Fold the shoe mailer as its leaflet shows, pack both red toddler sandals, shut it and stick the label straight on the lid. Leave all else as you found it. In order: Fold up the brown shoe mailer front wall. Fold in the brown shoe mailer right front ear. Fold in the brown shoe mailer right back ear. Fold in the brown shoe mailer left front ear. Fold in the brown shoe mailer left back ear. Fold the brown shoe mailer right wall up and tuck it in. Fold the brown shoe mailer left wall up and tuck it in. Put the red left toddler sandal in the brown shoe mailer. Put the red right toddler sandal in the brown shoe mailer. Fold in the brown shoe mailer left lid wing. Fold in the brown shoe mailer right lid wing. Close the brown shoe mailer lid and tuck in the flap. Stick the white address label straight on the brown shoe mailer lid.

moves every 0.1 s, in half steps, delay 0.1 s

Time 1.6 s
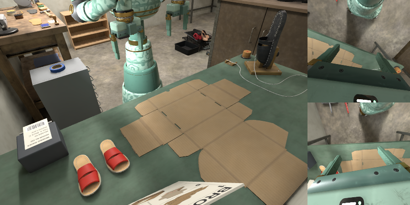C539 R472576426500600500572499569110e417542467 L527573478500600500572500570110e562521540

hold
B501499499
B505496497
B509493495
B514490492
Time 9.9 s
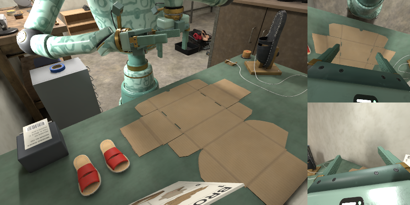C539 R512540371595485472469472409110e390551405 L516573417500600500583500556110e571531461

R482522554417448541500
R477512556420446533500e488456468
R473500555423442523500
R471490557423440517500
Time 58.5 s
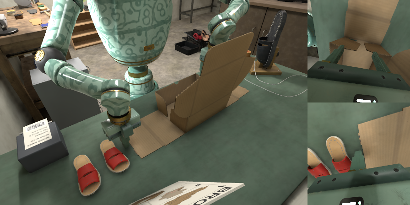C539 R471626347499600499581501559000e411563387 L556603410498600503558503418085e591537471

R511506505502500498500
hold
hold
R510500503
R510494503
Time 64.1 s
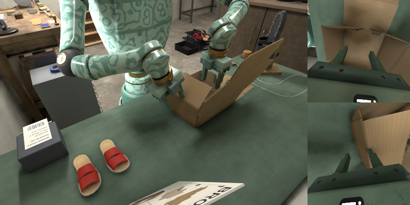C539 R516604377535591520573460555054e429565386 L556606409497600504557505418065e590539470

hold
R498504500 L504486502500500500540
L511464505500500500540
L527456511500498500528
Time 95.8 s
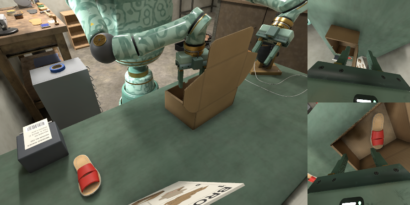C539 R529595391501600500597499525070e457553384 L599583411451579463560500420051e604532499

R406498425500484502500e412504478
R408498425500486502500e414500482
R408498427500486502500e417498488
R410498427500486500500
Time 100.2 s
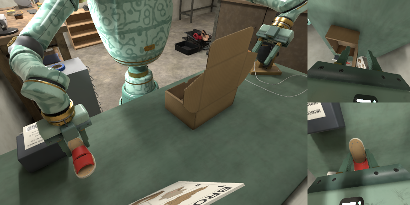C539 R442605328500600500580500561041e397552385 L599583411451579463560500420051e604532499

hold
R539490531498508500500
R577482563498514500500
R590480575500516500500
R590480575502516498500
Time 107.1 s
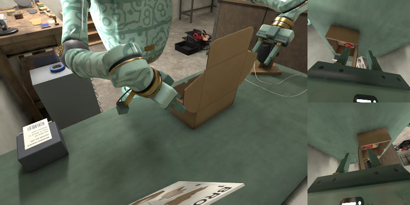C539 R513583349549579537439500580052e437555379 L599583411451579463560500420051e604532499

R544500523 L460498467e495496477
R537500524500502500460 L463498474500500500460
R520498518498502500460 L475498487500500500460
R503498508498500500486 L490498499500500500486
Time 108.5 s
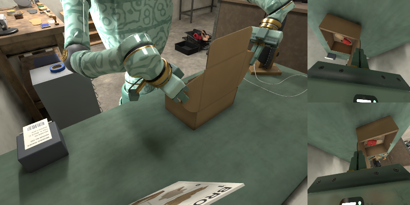C539 R520583357555579527455501589002e434561384 L589583406459579455573499432002e604532503

R493504541498564498500e454552547 L461502522496436500500
R497506542498564498500e470546547 L458504517498436502500
R503506541498562498500e488540547 L456504511498440502500e495520505
R507508541498562496500e508540551 L455504507496440502500e487552490
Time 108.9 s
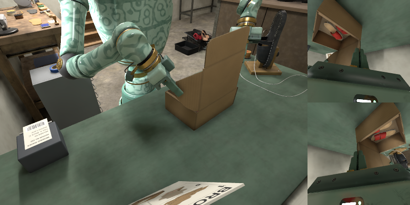C539 R518583365563577496502503600002e423572393 L582583411487578438596496474002e606529514

R513510544499568494500e529546564 L453506503494434503500e480572465
R517510544497572492500e551552578 L452506496492428503500
R519512543495570489500e562546588 L453506490488430503500
R520514539495564487500e558536587 L457508489484436500500
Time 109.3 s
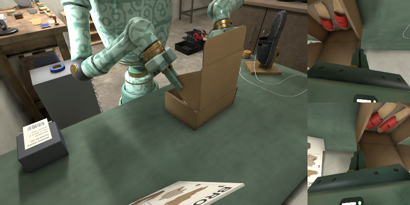C539 R520584374556573462553504585002e429583408 L573584412521574436596496527002e601543507

R514520534490552483500e526524568 L461512493476448495500
R506524531482536478500 L466516498469464490500
R497532524473518475500 L475524507466482484500
R490536519467504476500 L482528514462496477500
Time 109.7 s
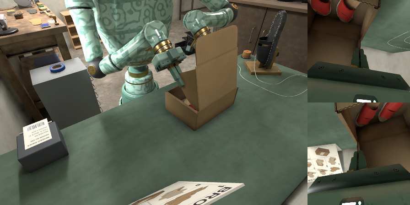C539 R523587381545561435583498556002e435589423 L565587411550562439577500564002e589560494

R486538516464496478500 L486530516465504474500e493516523
R486538513464492482500 L490530517469508474500
R491534509469492486500e456490483 L495526511475508477500
R493528505477496491500 L495520509480506484500
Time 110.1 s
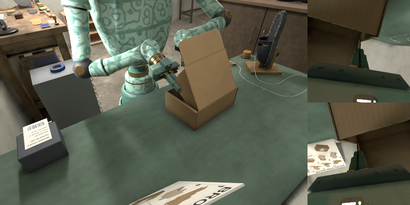C539 R520594384554533423582496556002e419588421 L563594414559534427577502563002e586565498

R496518504487498494500 L495512505487504490500
R498512502492498499500 L496504504493504495500
L496500502
hold
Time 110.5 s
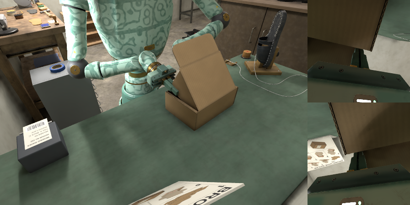C539 R519598385558520421581498559002e416587420 L562598415560521423579501562002e585567499

R500504502
hold
L496496500498504500514
hold
hold
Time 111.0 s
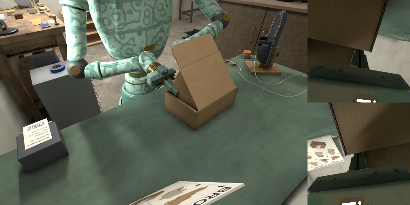C539 R519598385558520421581498559002e415587420 L562598415560521423579501562004e584568499

L500500502
L495498505500500500500
L476490531
L457484557e487520529
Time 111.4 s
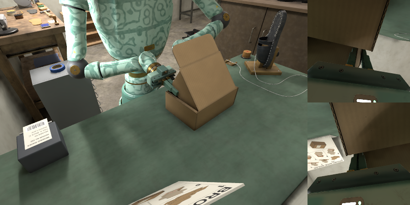C539 R519598385558520421581498559002e415587420 L561597415559520422579501561017e585567500

L459484558e487518527
L477488546500500500500e495508526
L527492547508506499503e537466543
L573492551519516496514e580412560
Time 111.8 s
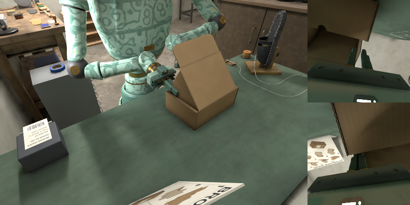C539 R519598385558520421581499559002e415587420 L554594427559521422580501561016e582571506

L578484519539534492500e598366544
L561474481558550489500e588342520
L543468459568556488500e566342508
L533462456570558488540e541356497
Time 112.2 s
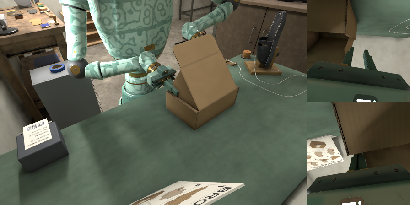C539 R520598385558520421581499559002e415587420 L568591430541541418591483537030e601545514

L523454462564556489500e524372483
L516446468558552489500
L507434473557550491500
L500422480557548491500
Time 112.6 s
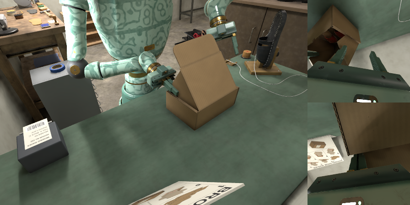C539 R519598385558520421581499559002e415587420 L574581422515575435594469486070e607516511

L494416483556548488500
L479416475558548489500
L460422465557546491500
L429444451545538491500
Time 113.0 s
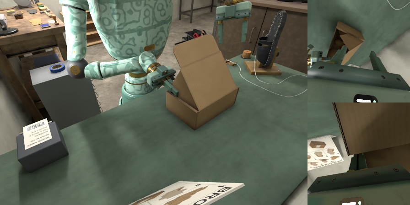C539 R519598385558520421581499559002e415587420 L572564417503595469578478442070e602493496

L406468443531528494500
L401488436519518496500
L410502439512510497500
L448516466
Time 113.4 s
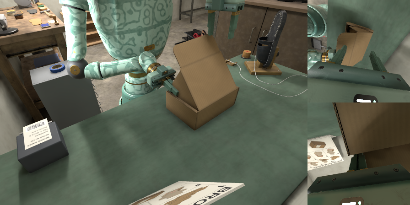C539 R519598385558520421581499559002e415587420 L553555405503600493562493422070e587484469

L483528492
L497534508
L492538515
L490540515
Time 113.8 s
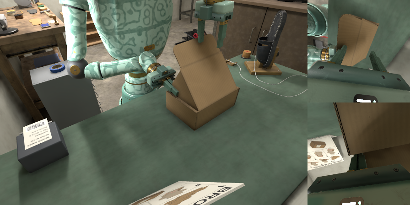C539 R519598385558520421581499559002e415587420 L546560401504600496561495421070e581486462

L490544513
L495548509
L500550504
L504546496498500500500
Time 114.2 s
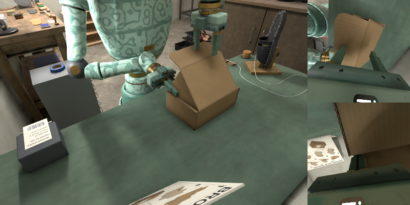C539 R519598385558520421581499559002e415587420 L544569404503600496561495421071e582491461

L507542491e497520490
L512536485e497522490
L512532483502500500500e499528490
L512530487513500510500e496534485
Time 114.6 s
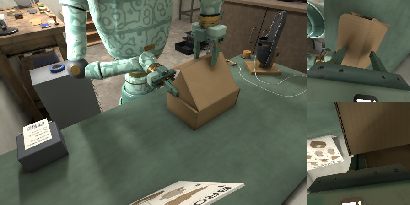C539 R519598385557520421581499559002e416587420 L545578402502600496561496421071e582496459

L509526491522498517492
L507516493515498512500
L504508496502500502492
hold
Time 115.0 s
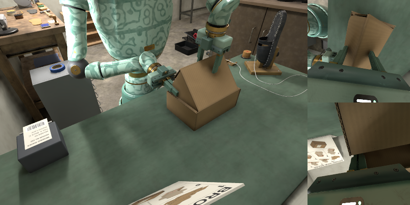C539 R519598385557521421581500558002e416587420 L546582400494599508560510421064e581502456

hold
L502504500500498500497
hold
hold
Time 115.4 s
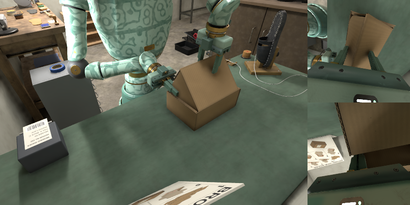C539 R519598385557520421581500558002e416587420 L547582400494600507560509421061e581502456

L502504498496506498490
L504504496495510495490
L502504500496508498500
hold
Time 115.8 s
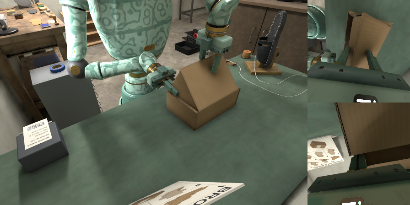C539 R519598385558521421581499559002e416587420 L547582400496600505557507418051e581502456

L502504500500500500500
hold
R500500500500500500500 L500500500
hold
hold
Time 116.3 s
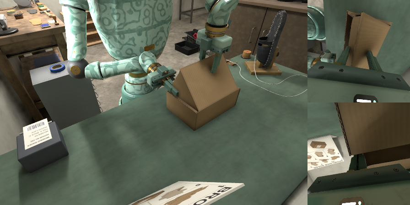C539 R519598385557521421581500559002e416587420 L547582400496600505556506418052e582502456

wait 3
R500498500
R500498500500500498514 L502502500
hold
hold
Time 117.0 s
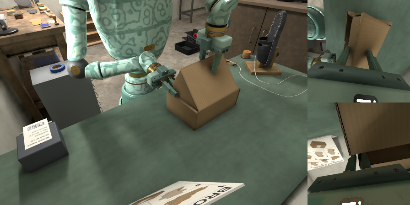C539 R519598385557520421581499559016e416587420 L547582400496600505556506418052e582502456

hold
R495498505
R476492533
R457484559
R459484558500500500500e463500526
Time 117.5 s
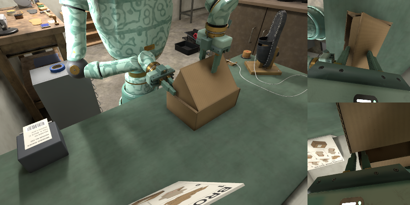C539 R517598388558521421581499559016e413587422 L547582400496600505556506418052e582502456

R464486536 L500504502498500498500
R446480494 L498510504493500495500
R425472455500500502528 L495516509487500490500
R420472430497498508500e416442442 L495520511485500488500
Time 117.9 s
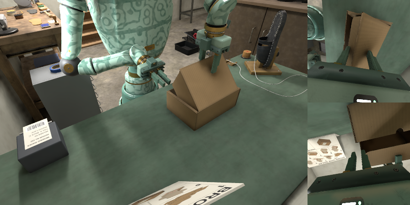C539 R507594394558521421581499559016e404586425 L547583400498600502557503418051e582502457

R425476419494496517500e426430431 L495522511483500488500
R440482414491494527500e442430431 L495520509485500490500
R455488418488492533500e459434437 L495518509489502491500
R472494442491496525500e479454457 L497512506493502495500
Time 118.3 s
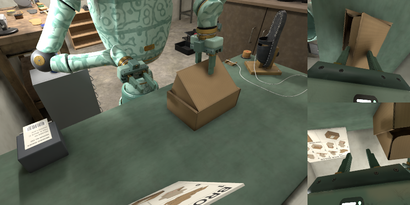C539 R491589378558525422578511562044e387571411 L545587402507599490556488418052e583501458

R487496470496498514500e492478481 L500506504496500498500
Re499494494
hold
R500500500
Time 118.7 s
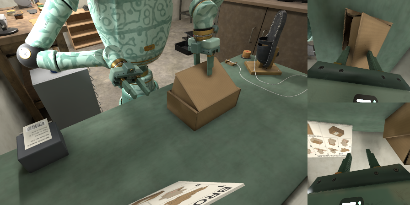C539 R487588370557529423574523563044e384565405 L545589403510598485556482419052e583500457

hold
R495498493498500502500 L500502502500500500500
R479496455494496519500 L498512504493500495500
R460492415490492537500 L495522505483500488500
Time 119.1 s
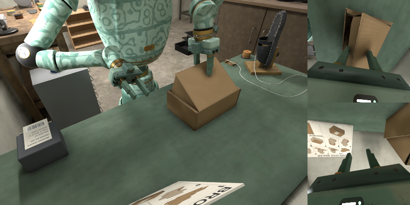C539 R486588368556530423573526563044e384564405 L545589403510598484556481419052e583500457

R450490397487490545500 L495526507480500486500
R443490403487490545500 L493526509483500488500
R423494439487490543500 L490522515496500498500
R402500478487490541500 L488516519507500505500
